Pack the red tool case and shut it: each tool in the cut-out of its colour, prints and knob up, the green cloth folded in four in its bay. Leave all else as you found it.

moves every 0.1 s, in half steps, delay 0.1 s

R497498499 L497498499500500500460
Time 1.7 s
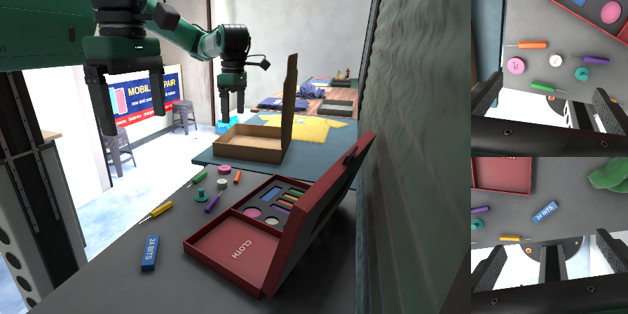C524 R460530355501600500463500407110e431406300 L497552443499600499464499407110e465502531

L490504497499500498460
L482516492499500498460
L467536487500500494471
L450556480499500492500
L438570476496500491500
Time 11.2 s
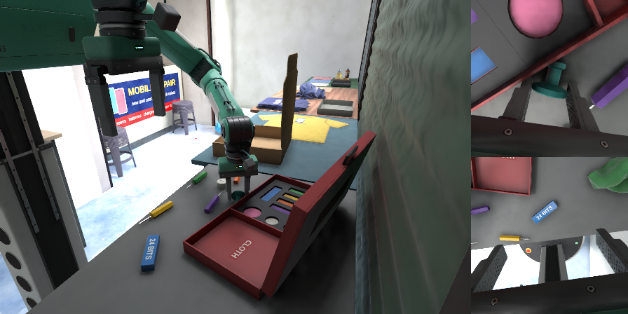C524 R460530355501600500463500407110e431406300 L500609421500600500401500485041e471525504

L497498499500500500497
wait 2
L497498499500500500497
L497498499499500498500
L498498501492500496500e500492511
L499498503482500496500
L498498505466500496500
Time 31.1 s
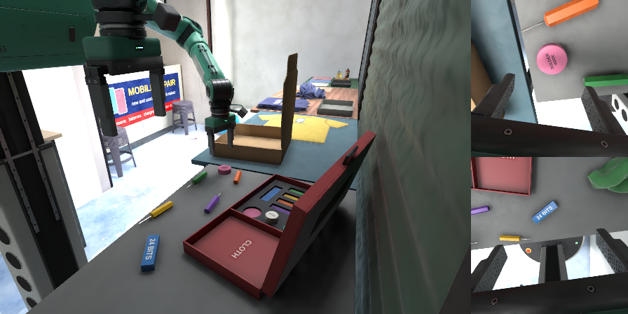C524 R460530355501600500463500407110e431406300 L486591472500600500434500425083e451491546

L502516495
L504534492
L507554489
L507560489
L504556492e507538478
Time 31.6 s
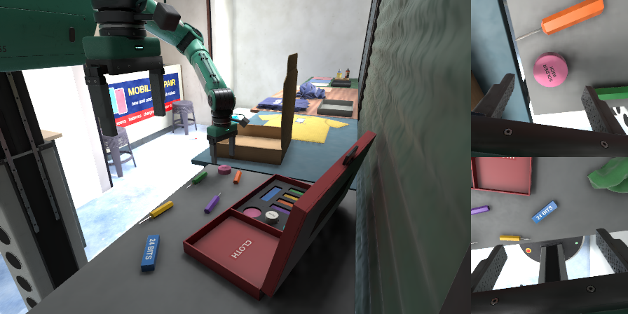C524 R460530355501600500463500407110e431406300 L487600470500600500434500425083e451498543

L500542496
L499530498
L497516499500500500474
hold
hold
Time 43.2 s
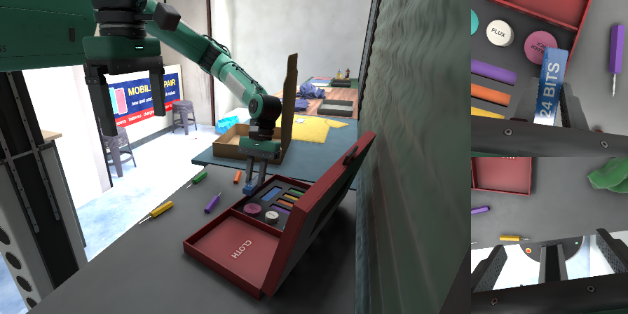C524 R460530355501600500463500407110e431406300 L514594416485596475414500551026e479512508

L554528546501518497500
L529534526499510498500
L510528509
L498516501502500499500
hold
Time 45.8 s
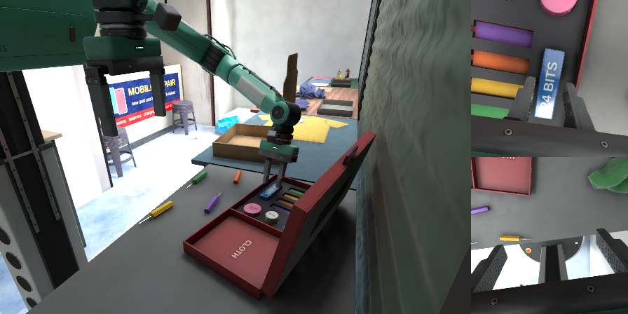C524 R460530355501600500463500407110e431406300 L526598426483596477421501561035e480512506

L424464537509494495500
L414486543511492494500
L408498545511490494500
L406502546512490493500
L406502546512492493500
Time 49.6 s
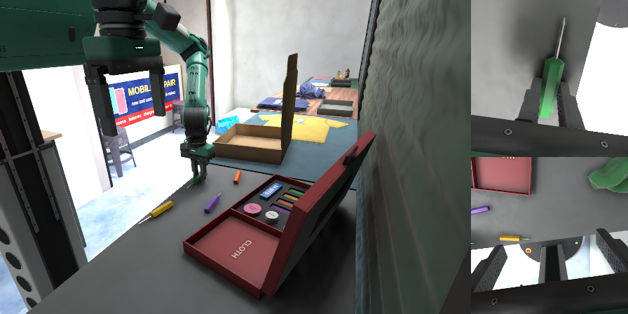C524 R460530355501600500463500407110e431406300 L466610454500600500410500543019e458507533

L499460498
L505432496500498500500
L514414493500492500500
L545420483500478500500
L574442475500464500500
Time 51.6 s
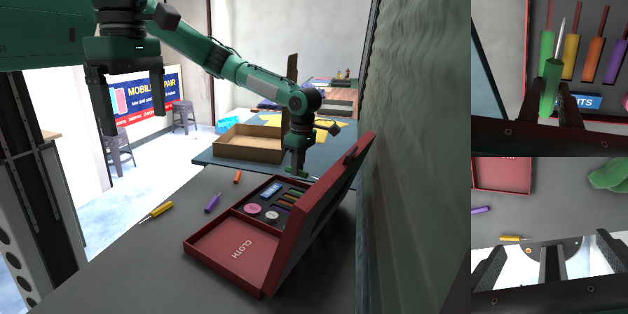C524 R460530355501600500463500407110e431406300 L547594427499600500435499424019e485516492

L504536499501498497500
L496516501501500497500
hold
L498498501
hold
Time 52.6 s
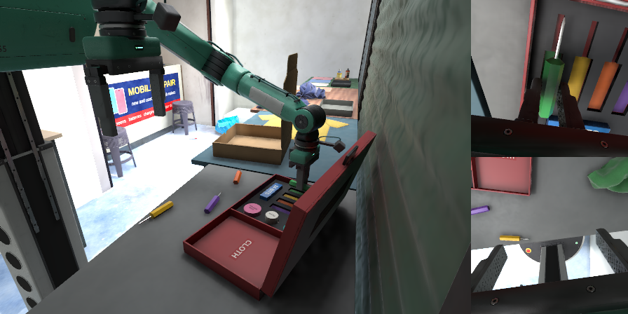C524 R460530355501600500463500407110e431406300 L550605426500600500438500421019e484520486

L498516501
L497512499
L497506499
hold
hold
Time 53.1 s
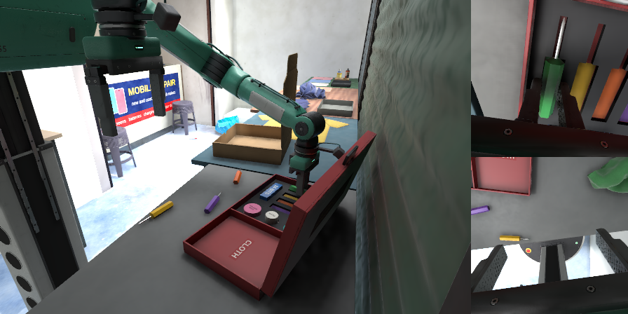C524 R460530355501600500463500407110e431406300 L550609426500600500438500421019e484521483

L496500501500500500510
L496500501500500500508
hold
hold
L497490497
L497476497
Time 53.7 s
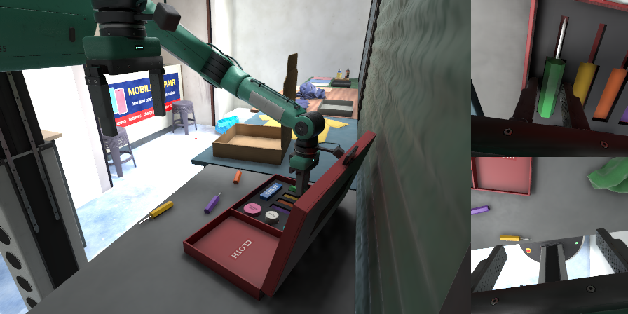C524 R460530355501600500463500407110e431406300 L550609426500600499438500421027e484521484

L497448499
L496418500
L474414495500510500526e508470538
L439438486500526500500e498478546
L410468482500538500500
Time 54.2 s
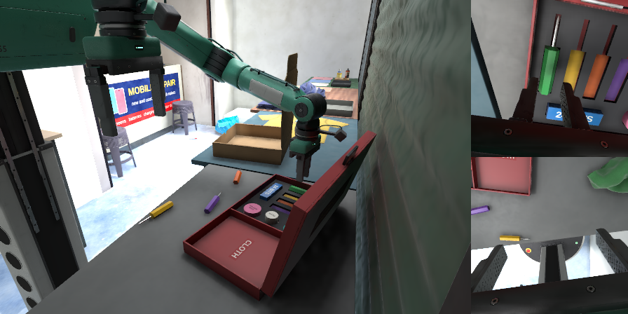C524 R460530355501600500463500407110e431405300 L548594426500600500436500423029e485516491

L395488482501542502500
L392498479501544502500
L391502477500546500500
L392500479500546500500
L390500479501546502500
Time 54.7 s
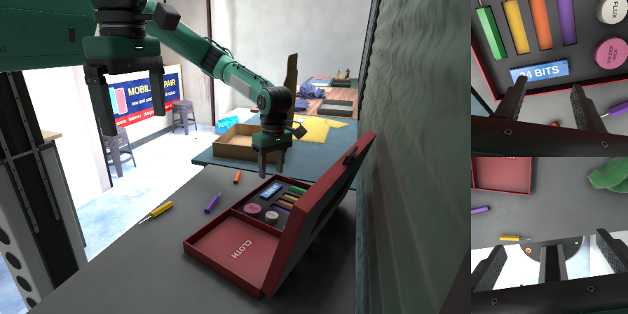C524 R460530355501600500463500407110e431406300 L522590421501600500412500453053e480516503

L392500479501546502500
L392502479501544502500
L393500476500544500500e496504500
L391500477500544500500
L392500479500546500500
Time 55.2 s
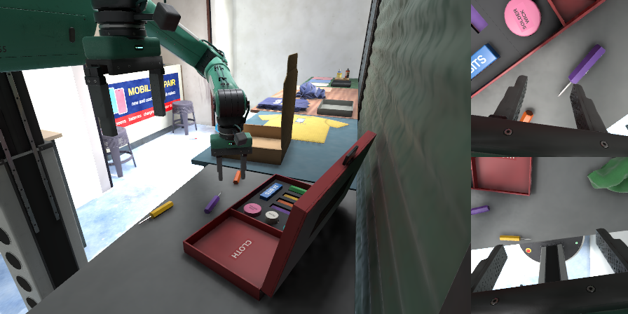C524 R460530355501600500463500407110e431406300 L492590417500600500400500494053e476517506

L392502479501546502500
L394500478501544502500
L394500478500544500500
L396500479500542500500
L404500483502538499500
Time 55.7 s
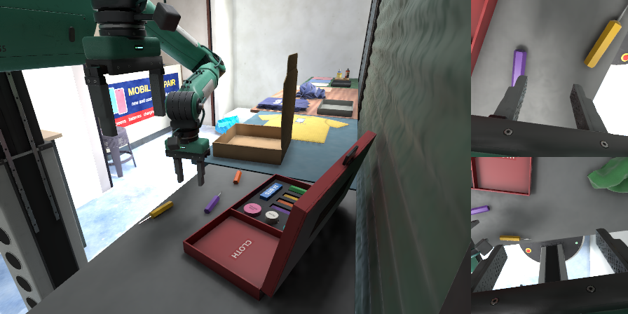C524 R460530355501600500463500407110e431406300 L463591411500600500407500536053e474522503

L424500486500532500500
L451500488500522500500
L473500495501510502500
hold
L496498500500500500500
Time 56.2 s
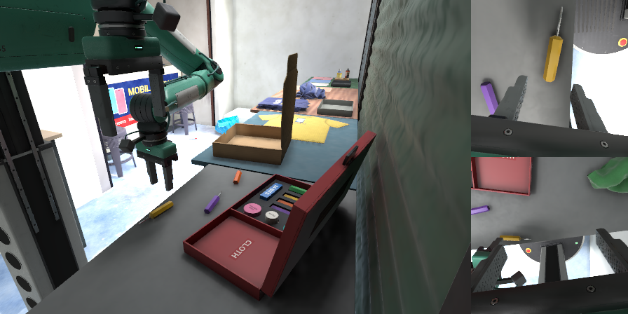C524 R460530355501600500463500407110e431406300 L446591409500600500418500558053e473527497

hold
hold
L497512497
L494528496
L493546494
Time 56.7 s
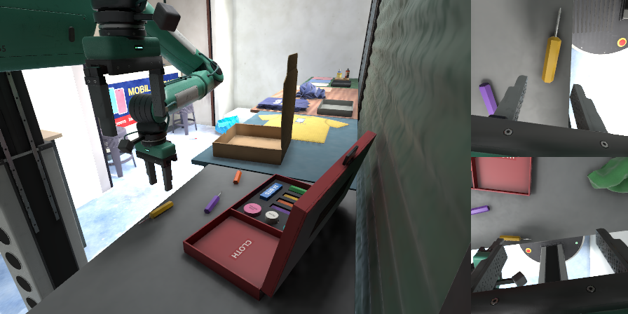C524 R460530355501600500463500407110e431406300 L446592408500600500418500558053e473527497

L492560490500498500500
L493560492
L494552496
L497538499
L498524501500500500475
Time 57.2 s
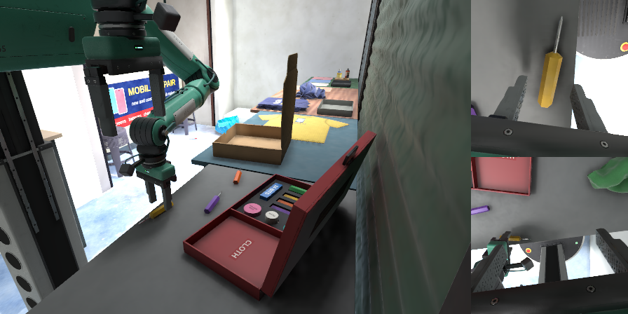C524 R460530355501600500463500407110e431406300 L444607407500600500418500557053e469533494

L498512501
Le505498496
hold
hold
L497498499500498500500
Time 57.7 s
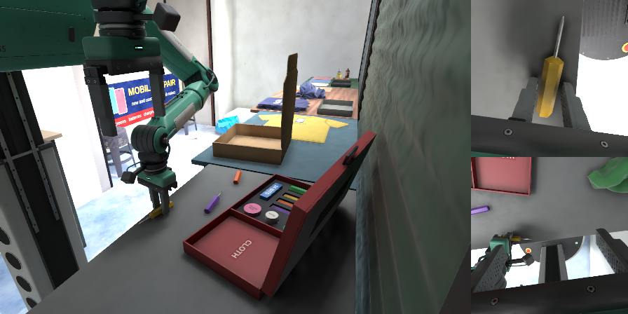C524 R460530355501600500463500407110e431406300 L444610407500600500418500557028e468533493

L497498499500498500485
hold
hold
hold
L498498501499500498492
hold
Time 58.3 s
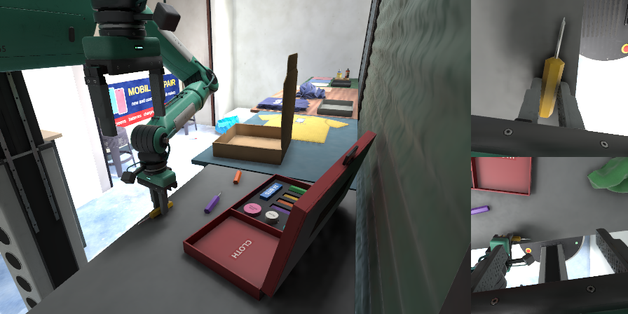C524 R460530355501600500463500407110e431406300 L444610407500600500417500556020e468533493

L498498501500500500500
hold
hold
L499482498
L500462500
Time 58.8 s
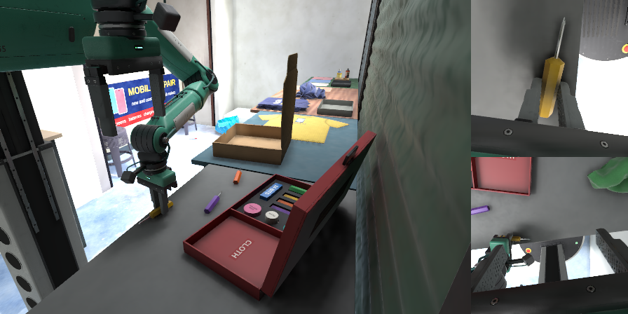C524 R460530355501600500463500407110e431406300 L444610407500600500417500556019e468533494

L507434502500496500500
L518414504500490500500
L548422508500478500500
L577444512500466500500
L597470513500458500500
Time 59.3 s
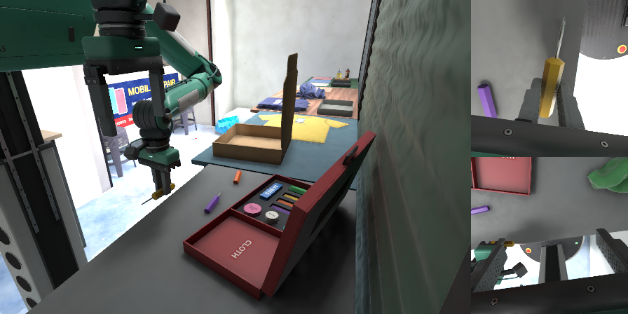C524 R460530355501600500463500407110e431406300 L450593407500600500413500549019e472528497

L604490515500454500500
L606498516500452500500e513476517
L607498518499452498500
L606498516499454498500
L606498516502454499500
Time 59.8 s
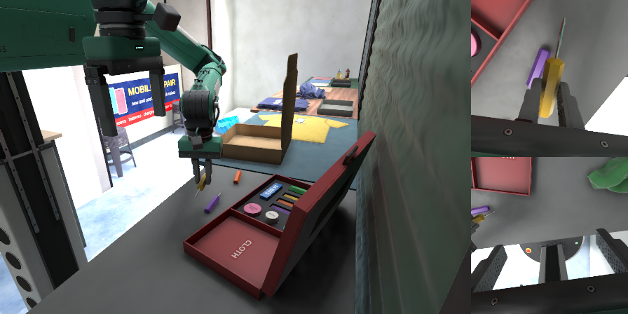C524 R460530355501600500463500407110e431406300 L478590411500600500400500508019e475521503

L606498516500452500500
L606498516499452498500
L606498516499454498500
L604496515499454498500
L604496516501454497500
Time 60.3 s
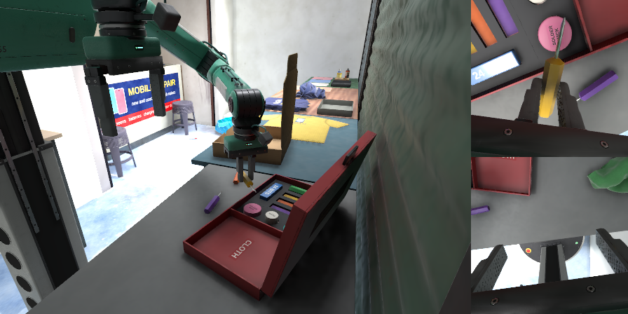C524 R460530355501600500463500407110e431406300 L508590414499600500407499464019e478519501

L604498515502452499500
L604502515500452500500e524494457
L599510514499456498500
L574536511501468497500
L545558507501480497500
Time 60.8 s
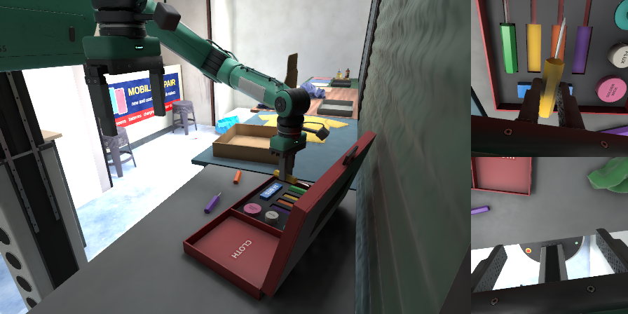C524 R460530355501600500463500407110e431405300 L537591418499600500431499428019e483518492

L518554502501490497500
L502534499
L496516500
hold
hold
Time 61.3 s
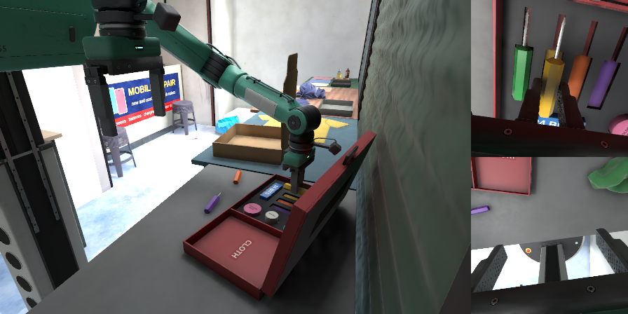C524 R460530355501600500463500407110e431405301 L544603419500600500438500421019e483521485

hold
L499508498
L499518498500498500500
L497520499
L497518499
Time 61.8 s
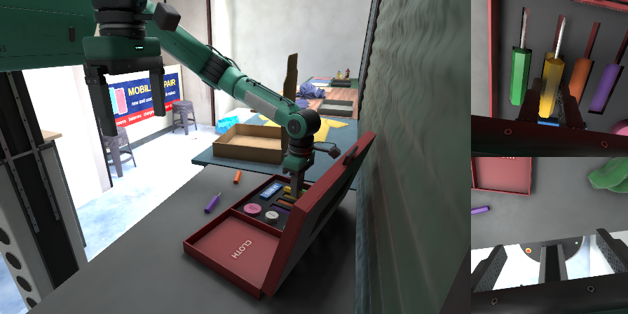C524 R460530355501600500463500407110e431405300 L544606419500600500439500421019e483522483

L497514499
L497512499
hold
hold
hold
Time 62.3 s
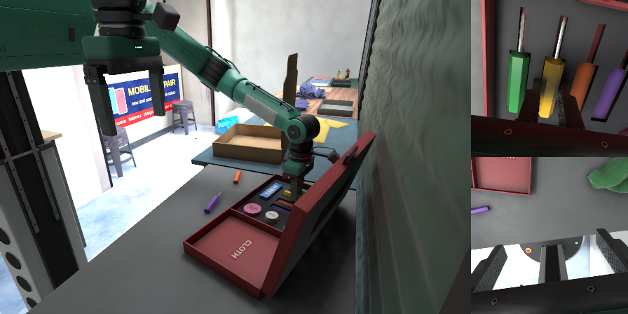C524 R460530355501600500463500407110e431405300 L544609419500600500439500421019e482524481

L497502499500500500510
L497502499500500500507
hold
hold
L497498499
L497486499
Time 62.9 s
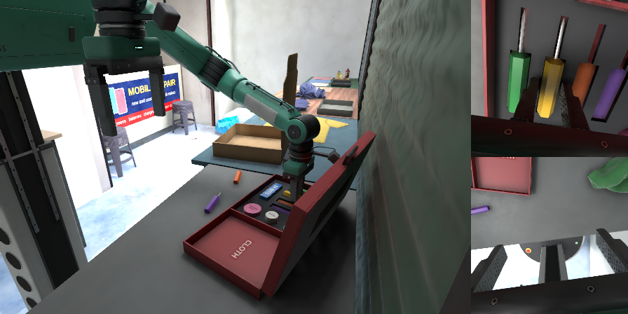C524 R460530355501600500463500407110e431406300 L544609419500600500439500421026e482524481

L497466499
L497434499
L493414503500496500527e514470531
L480424514500476500500
L464450524500456500500
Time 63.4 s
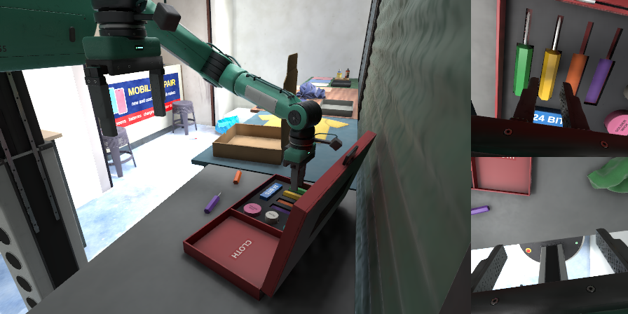C524 R460530355501600500463500407110e431406300 L544597419500600500440500420030e484520487

L454476530500444500500
L452492531500440500500
L450500532500440500500
L450500532500440500500
L450500532500438500500
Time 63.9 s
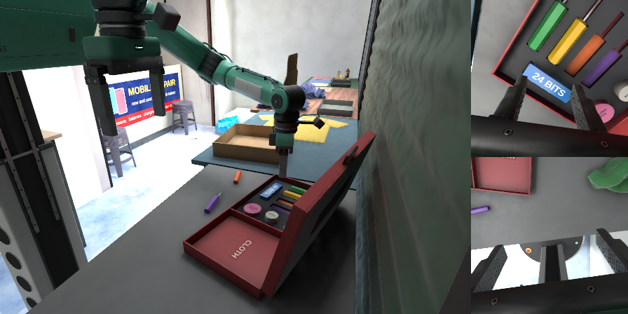C524 R460530355501600500463500407110e431406300 L533590427500600500485500401053e477521500

L452500531500438500500
L452500533500440500500e468504535
L450500532500440500500e468502535
L450500532500438500500
L452500531500438500500
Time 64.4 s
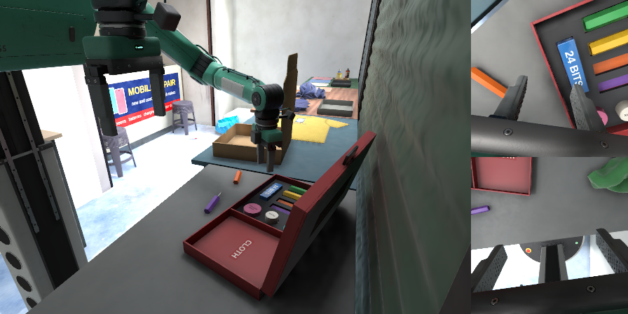C524 R460530355501600500463500407110e431406300 L520591436500600500541500409053e467522512

L452498531500440500500
L450500532500440500500
L450500532500440500500
L452500531500440500500
L457500529500444500500e468496529
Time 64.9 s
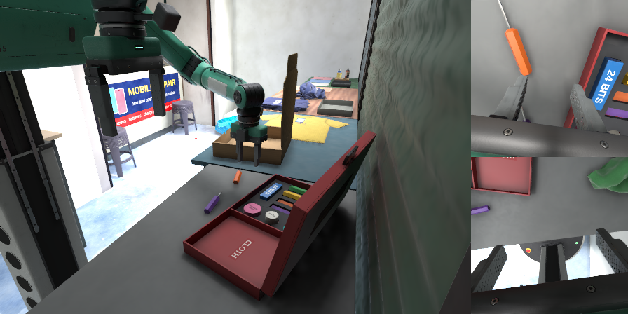C524 R460530355501600500463500407110e431406300 L508591445500600500584500446053e456523522

L462500525500452500500
L472498517502466499500
L480498510502478499500
L491498504500490500500
hold
